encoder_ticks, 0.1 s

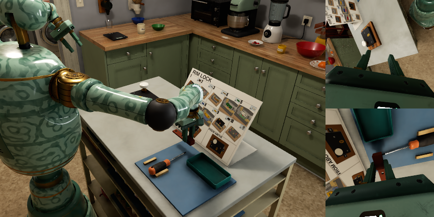R joints 88 87 -97 102 -119 90 -80, 375 -502 90, 0 1 -100, -93 36 0, 24. L joints -42 116 69 123 141 -72 -80, 404 180 348, 24 -52 -82, -35 74 -57, 50. Torso joints 388. Base. Camera -457 -935 797, 71 48 -52, 56 -83 0
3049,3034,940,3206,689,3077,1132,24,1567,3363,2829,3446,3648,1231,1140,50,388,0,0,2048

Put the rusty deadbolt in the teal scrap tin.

3040,3086,952,3154,705,3073,1028,0,1567,3363,2829,3446,3648,1231,1140,50,388,0,0,2048
